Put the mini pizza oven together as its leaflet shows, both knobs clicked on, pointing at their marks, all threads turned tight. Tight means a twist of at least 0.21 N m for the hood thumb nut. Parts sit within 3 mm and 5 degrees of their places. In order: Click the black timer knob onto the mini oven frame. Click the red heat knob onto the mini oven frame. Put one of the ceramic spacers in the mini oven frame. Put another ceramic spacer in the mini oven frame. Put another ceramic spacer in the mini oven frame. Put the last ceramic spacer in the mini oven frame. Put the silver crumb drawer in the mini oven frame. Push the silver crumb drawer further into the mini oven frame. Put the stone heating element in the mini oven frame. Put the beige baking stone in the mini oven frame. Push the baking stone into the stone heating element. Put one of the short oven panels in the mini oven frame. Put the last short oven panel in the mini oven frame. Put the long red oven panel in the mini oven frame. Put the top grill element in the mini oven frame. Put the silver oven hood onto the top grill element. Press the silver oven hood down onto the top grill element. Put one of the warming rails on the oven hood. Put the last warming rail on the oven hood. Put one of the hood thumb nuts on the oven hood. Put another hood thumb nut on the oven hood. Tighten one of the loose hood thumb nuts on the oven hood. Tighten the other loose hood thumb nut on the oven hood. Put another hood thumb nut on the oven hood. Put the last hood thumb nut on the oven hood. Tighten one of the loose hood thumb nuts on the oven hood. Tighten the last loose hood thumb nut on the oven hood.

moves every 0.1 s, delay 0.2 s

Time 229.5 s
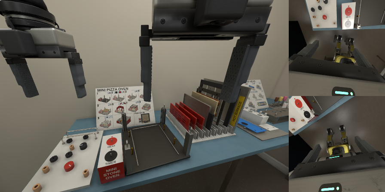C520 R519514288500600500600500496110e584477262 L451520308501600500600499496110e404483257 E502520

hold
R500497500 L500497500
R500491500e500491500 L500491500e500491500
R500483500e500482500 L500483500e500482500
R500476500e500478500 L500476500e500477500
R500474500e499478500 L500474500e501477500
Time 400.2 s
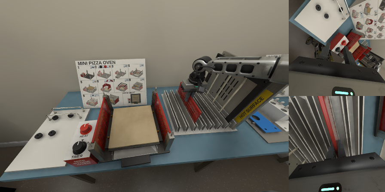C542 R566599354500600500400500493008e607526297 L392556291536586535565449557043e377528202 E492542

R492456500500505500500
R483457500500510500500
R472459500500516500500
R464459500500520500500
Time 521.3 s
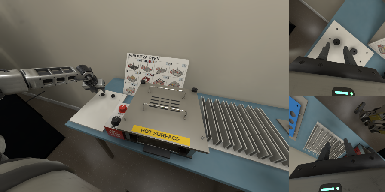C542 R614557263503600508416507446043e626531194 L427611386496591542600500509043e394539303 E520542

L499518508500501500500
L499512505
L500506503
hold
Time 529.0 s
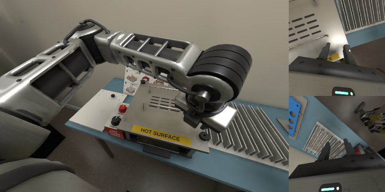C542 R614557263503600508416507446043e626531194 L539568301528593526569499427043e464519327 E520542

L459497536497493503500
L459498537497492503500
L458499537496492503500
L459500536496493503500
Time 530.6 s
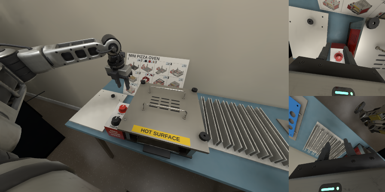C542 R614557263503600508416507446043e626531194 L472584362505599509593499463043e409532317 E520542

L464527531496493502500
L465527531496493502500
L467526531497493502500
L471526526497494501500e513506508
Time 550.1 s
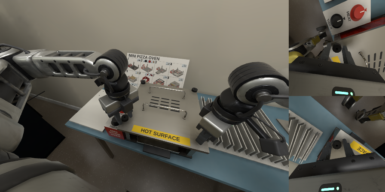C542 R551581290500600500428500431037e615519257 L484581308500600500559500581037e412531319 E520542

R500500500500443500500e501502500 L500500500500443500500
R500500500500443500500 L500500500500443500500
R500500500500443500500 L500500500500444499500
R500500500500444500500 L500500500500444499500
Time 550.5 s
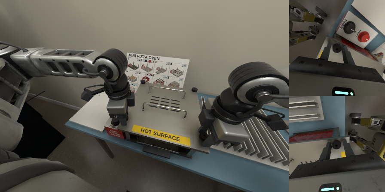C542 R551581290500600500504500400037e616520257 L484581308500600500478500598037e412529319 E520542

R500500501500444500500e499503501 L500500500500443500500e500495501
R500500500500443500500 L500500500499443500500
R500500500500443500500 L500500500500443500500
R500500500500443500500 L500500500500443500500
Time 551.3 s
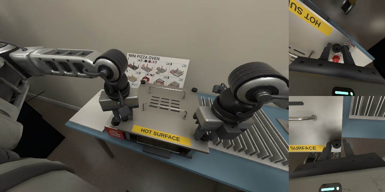C542 R551581290500600500599500516037e616524257 L484581308501600500406501467037e412528318 E520542

R501500500500467500500 L500500500499467500500
R500501500500487500463 L500500500500488500463
hold
R499500500
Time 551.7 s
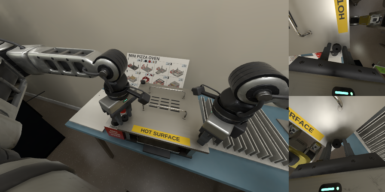C542 R552581290500600500572500570035e616526257 L484581308500600500442500419032e412527318 E520542

hold
R499500500500504500500 L500500499500504500500
R499500500500524500500e501495499 L500500499500524500500
R499500500500545500500 L500500499500545500500
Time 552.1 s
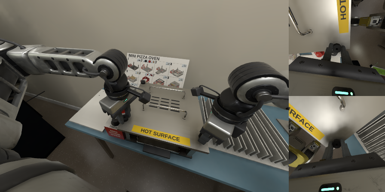C542 R552581290500600500573500569025e616526257 L484581309500600500441500420027e412527318 E520542

R500500500500555500500 L500500499500555500500
R500500500500557500500 L500500499500557500500
R500500500500557500500e500495499 L500500499500557500500
R501500500500557500500 L500500499501558500500e501500500
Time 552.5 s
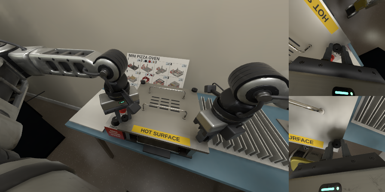C542 R551581289500600500600500502025e616524257 L484581309500600500402500480027e412529319 E520542

R501500500500557500500 L500500499501558500500
R501500500500557500500 L500500499500558501500
R502500500500557500500 L500500499500558501500
R502500500500557500500 L500500499500557501500e499499500
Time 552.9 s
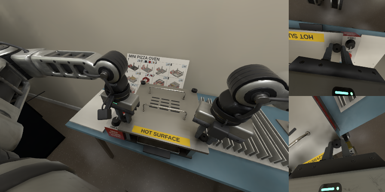C542 R551582290500600500568500426025e616523257 L484582308500600500420500560027e413530319 E520542

R502500500500557500500e500495498 L500500499500557500500
R502500499500557500500 L500500499500557501500
R502500499500557500500 L499500499501557501500
R503500498500557500500e501494497 L500500499501557500500
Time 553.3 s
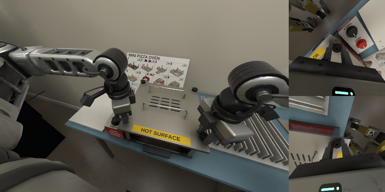C542 R551581290500600501490500401025e616520257 L484581308500600500492500600027e413529319 E520542

R502500498499557500500 L500500500500557500500
R502500498499557500500 L500500500500557501500
R502500497499557500500e499494499 L500500500501557501500
R502500497499557500500 L500500500501557500500
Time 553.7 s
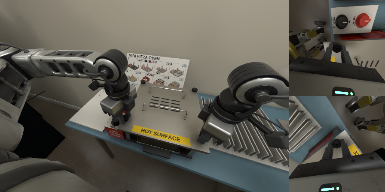C542 R551581290500600501419500442025e615519257 L484581308500600500570500572027e413531319 E520542

R501500497499557500500 L500500500500557500500
R501500497499557500500 L500500500500557500500e500501500
R501500497499557501500 L500500500501557500500
R500500497499556501500 L500500500501557500500
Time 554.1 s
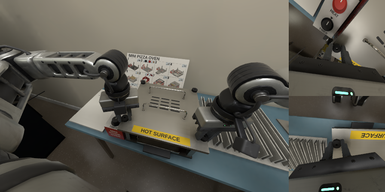C542 R551582290500600501403500523025e615517257 L484582308500600500600500495027e412532319 E520542

R500500497499556501500e498494497 L500500500500557500500
R500500497499557501500 L500500500500556501500e500501501
R499501497499557501500 L500500500501556501500
R499501498500553501500 L500500500501553500500
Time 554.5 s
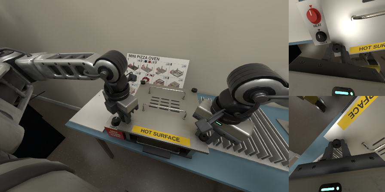C542 R552581290500600501452500588025e614513256 L484581308500600500563500422027e413533319 E520542

R499500498500533501500 L500500499500534500500
R499500498500512501500
L500500499500502500500
hold
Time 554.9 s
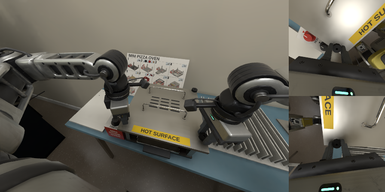C542 R552582290501600500501500600025e614512256 L484581308500600500517500401027e412533319 E520542

R499500499500500501512 L500500500500500500510
hold
R499499499500495501500 L500500500500496500500
R500499499500476500500e501501499 L500500500500477500500e500495500
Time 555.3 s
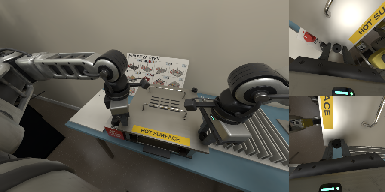C542 R552582290500600500502500600037e614512256 L484581308500600500517500401037e412533319 E520542

R500500500500455500500 L500500500500456500500
R500500500500445500500 L500499500500445500500
R500500500500444500500 L500500500500443500500
R500500500500443500500e501503500 L500500500500443500500
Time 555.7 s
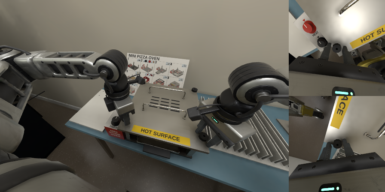C542 R552581290500600500449500586037e614514256 L484581308500600500566500425037e413532319 E520542

R500500500500443500500 L500500500500443499500
R500500500500443500500 L500500500500443499500e499496499
R500500500500443500500 L500500500500443500500
R500500500500443500500 L500500500500444500500
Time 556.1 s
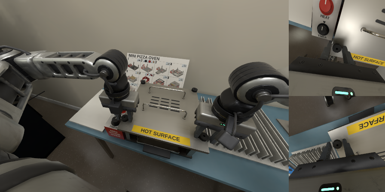C542 R552582290500600500402500518037e615516257 L484582308500600500600500499037e412532319 E520542

R500501500500444500500 L500501500499444499500
R500500500500444500500 L500500500500443499500e499497499
R500500500500443500500 L500500500500443500500
R500500500500443500500 L500499499500443500500
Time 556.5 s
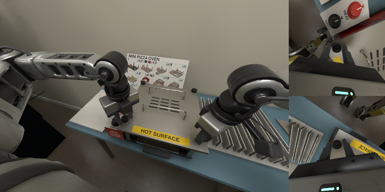C542 R552582290500600500421500439037e616519257 L484582308500600500567499574037e412532319 E520542

R500500501500443500500e500503500 L500500500499443499500e499497499
R500500500500443500500 L500500500500443499500
R500500500500443500500 L500500500500443500500
R500500500500443500500 L500499500500444500500
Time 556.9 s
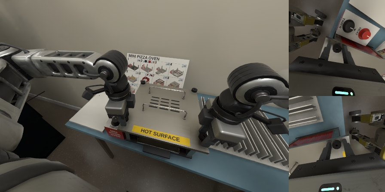C542 R552581290500600500494500400037e616520257 L484581308500600500488500599037e412530319 E520542

R500500500500444500500e501502500 L500500500500444500500e500497500
R500500500500444500500 L500500500500443499500
R500500500500443500500 L500500500500443499500
R500500500500443500500 L500500500499443500500
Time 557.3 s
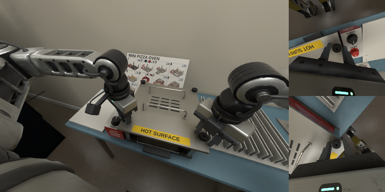C542 R551581290500600500570500429037e616522257 L484581308500600501418500558037e412529319 E520542

R500500500500443500500e500502500 L500500500499443500500e500496500
R500500500500443500500 L500500500500443500500
R500500500500443500500 L500500500500443500500
R500500500500444500500e499502501 L500500500500444500500
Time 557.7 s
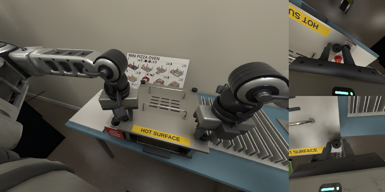C542 R551581290500600500599500516037e616524257 L484581308500600500406500466037e412528319 E520542

R500500500500448500500 L500500500500448500500
R500500500500467500500 L500500500500467500500
R500500500500487500463 L500500500500487500463
L500500500
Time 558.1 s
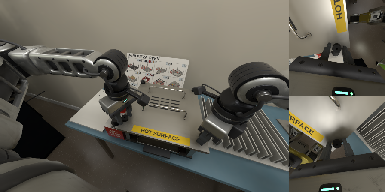C542 R551581290500600500573500569037e616525257 L484581308500600500441500420037e412528319 E520542

hold
hold
R500500500500505500500 L500500499500505500500
R500500500500524500500 L500500499500524500500
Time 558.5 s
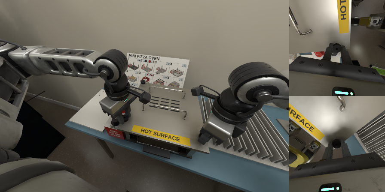C542 R551581290500600500571500570025e616525257 L484581308500600500443500418027e412528319 E520542

R500500500500544500500 L500500499500545500500e498498499
R500501500500555500500e499495500 L500500499500555500500
R500501500500557500500 L500500499500557500500
R500501500500557500500 L500500499500557500500
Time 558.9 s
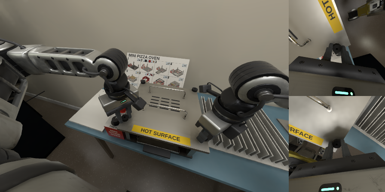C542 R551581290500600500597500523025e616524257 L484581309500600500408500460027e412527318 E520542

R501501500500557500500 L500500499500558501500
R501501500500557500500e500495499 L500500499500558501500
R501501500500557500500 L500500499500557500500
R501501500500557500500 L500500499500557500500
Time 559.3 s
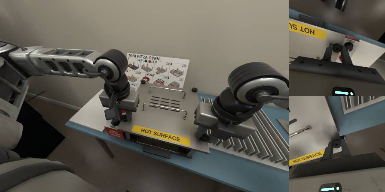C542 R551581290500600500581500442025e616523257 L484581308500600500409500542027e413529319 E520542

R502501500500557500500e500496499 L500500499500558501500
R502501499500557500500 L500501499500558501500
R502501499500557500500 L500501499500558500500e500499499
R502501499500557500500e501496498 L500501499500557500500
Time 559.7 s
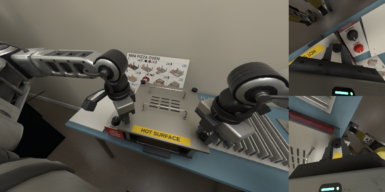C542 R551581290500600500511500401025e616521257 L484581308500600500471500596027e413530319 E520542

R502501499500557500500 L500501500501557501500
R502501498500556500500 L500501499501558501500
R502501498500556500500e500494498 L500501499500558501500
R502501498500557500500 L500501499500557500500
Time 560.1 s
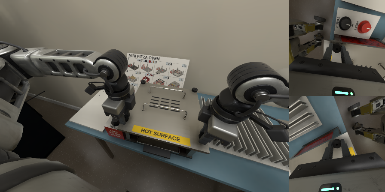C542 R551581290500600500433500426025e615519257 L484581308500600500553500585027e413530319 E520542

R501501498500557500500 L500501499500557500500
R501501497499557500500e499494499 L500501499500557500500
R501501497499557500500 L500501499500557501500
R501501497499557500500 L500501499501557501500
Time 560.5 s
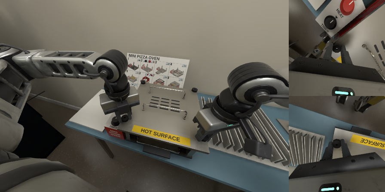C542 R551581290500600501400500501025e615517257 L484581308500600500599500517027e412531319 E520542

R500501497499557500500 L500501499500557500500
R500501497499556501500e498494499 L500501499500557500500e499500500
R500501498500556501500 L500501499500558500500
R500501498500557501500 L500501499500558501500
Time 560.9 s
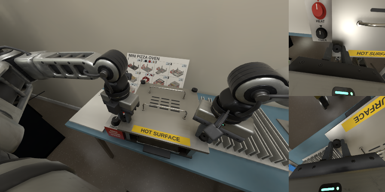C542 R552581290500600501435500576025e614514257 L484581308500600500578500438026e412532319 E520542

R500501498500553501500 L500501499500553501500
R499501498500533501500 L500501499500533500500
R499501498500512500500 L500500499500512500500
hold
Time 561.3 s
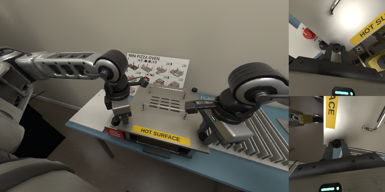C542 R552581290500600500499500600025e614513256 L484581308500600500519500402026e413533319 E520542

hold
R500500500500500500500
L500500499500500500500
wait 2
R500500499500500500512 L500500499500500500511
hold
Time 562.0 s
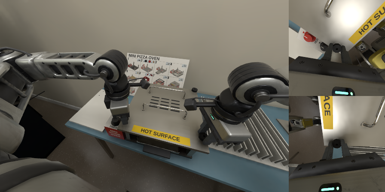C542 R552581290500600500502500600025e614513256 L484581308500600500517500401026e413533319 E520542

hold
R499501500500499500500
R499501500500498500500 L500500501500498500500
R500500500500481500500 L500500501500481500500
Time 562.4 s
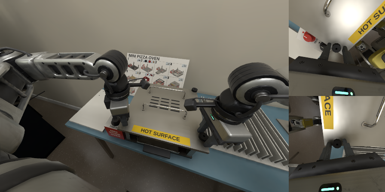C542 R552581290500600500502500600037e614513257 L484581308500600500517500401037e413533319 E520542

R500500500500459500500 L500500500500459500500
R500500500500446500500 L500500500500446500500
R500500500500443500500 L500500500500444500500
R500500500500443500500e501504500 L500500500500443500500e499496499
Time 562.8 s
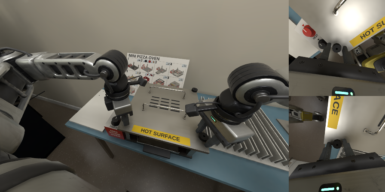C542 R551582290500600500462500593037e615515257 L484581308500600500554500416037e413533319 E520542

R500500500500443500500 L500500500500443499500
R500500500500443500500 L500500500500443499500
R500500500500444500500 L500500500500443499500
R500500500500444500500e501502500 L500500500500443500500e500497500
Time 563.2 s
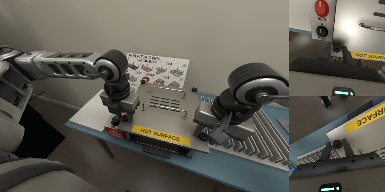C542 R551581290500600500405500532037e615517257 L484581308500600500599500484037e413532319 E520542

R501500500500443500500 L500500500499444500500
R500500500500443500500 L500500500499444499500
R500500500500443500500 L500500500500443500500
R500500500500443500500e501504500 L500500500500443500500e500496501
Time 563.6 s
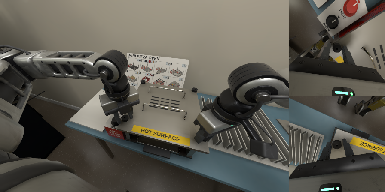C542 R552581290500600500413500451037e616519257 L484581308500600500577500563037e412532319 E520542

R500501500500443500500 L500500500500443500500
R500500500500444500500 L500500500500443500500
R500500500500444500500e500501500 L500500500500443500500
R500500500500443500500 L500500500500443499500
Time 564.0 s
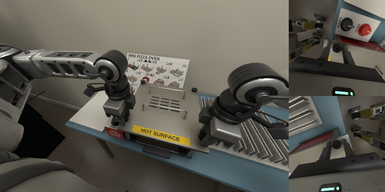C542 R551582290500600500479500402037e616522257 L484581308500600500503500600037e413531319 E520542

R500500500500443500500 L500500500500443499500e500498499
R500500500500443500500 L500500500500444500500
R500500500500443500500 L500500500500444500500
R500500500500443500500 L500500500500443500500e500497500
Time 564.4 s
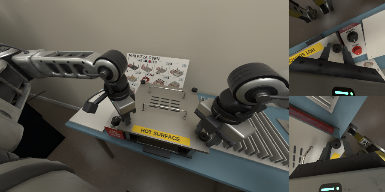C542 R551582290500600500559500419037e616523257 L484582308500600500427500569037e412531319 E520542

R500500500500444500500 L500500500500443500500
R500500500500444500500e500502500 L500500500500443499500
R500500500500443500500 L500500500500443499500
R500500500500443500500 L500500500499443500500e500496500
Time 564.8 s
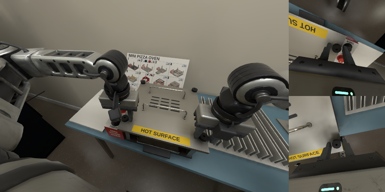C542 R551581290500600500600500490037e616524257 L484581308500600500400500491037e412530319 E520542

R500500500500445500500 L500500500499445500500
R501500500500462500500 L500500500500463500500
R500500500500484500463 L500500500500485500463
L500500500500497500500
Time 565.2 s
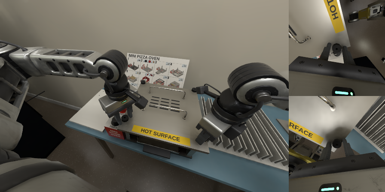C542 R551582290500600500576500565037e616526257 L484581308500600500437500422037e412529319 E520542

hold
hold
R499500500500502500500 L500500499500502500500
R500500500500519500500 L500500499500519500500
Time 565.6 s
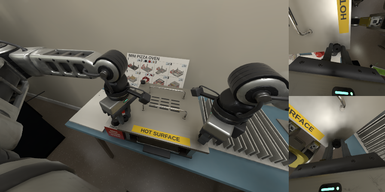C542 R552581290500600500571500570025e616526257 L484581308500600500442500418026e412529319 E520542

R500500500500540500500e499496500 L500500499500542500500
R500500500500552500500 L500500499500555500500
R500500500500555500500 L500500499500558501500
R500500500500555500500e499495500 L500500499500558501500e500499501
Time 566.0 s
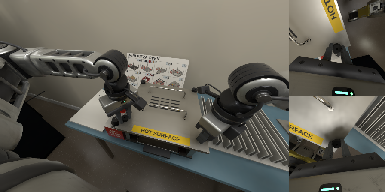C542 R551581290500600500596500528025e616525257 L484581308500600500410500457026e412529319 E520542

R500500500500555500500 L500500500500558500500
R501500500500555500500 L500500500500558500500
R501500500500555500500 L500500500500558500500
R501500500500556500500e500495499 L500500500500558500500
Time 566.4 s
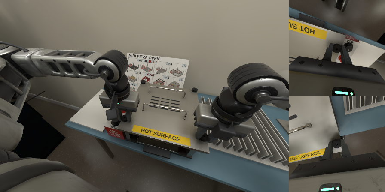C542 R551581290500600500586500449025e616524258 L484581308500600500408500540025e413530319 E520542

R502500500500556500500 L500500500500558500500
R502500500500555500500 L500500500501557500500e500498499
R502501499500555500500e501496498 L500500500501557500500
R502501499500555500500 L500500500501558500500
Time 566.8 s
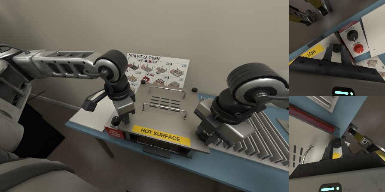C542 R551581290500600500521500402025e616522257 L484581308500600500471500596025e413530319 E520542

R502501499500555500500 L500500500501558501500
R502501498500556500500e500495498 L500500499501558501500
R502501498500556500500 L500500499501558501500
R502501498500555500500 L500500499501558500500
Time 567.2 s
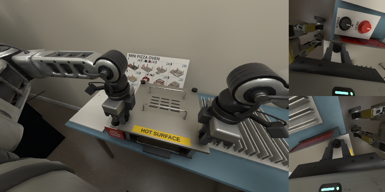C542 R551581290500600500443500418025e616520257 L484581308500600500553500585025e412531319 E520542

R502501497499555500500 L500500499501557500500
R502501497499555500500e499494499 L500500499501557500500
R501501497499554500500 L500500499501557500500
R501501497499548500500 L500500499501551500500
